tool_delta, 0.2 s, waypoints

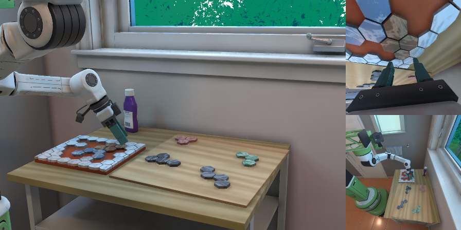R -181 446 1331, 49 87 5, -12 1 99, 52. Base. Camera 496, -1 27 96, 100 2 0

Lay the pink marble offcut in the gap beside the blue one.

R477507502494503488500 B500500500
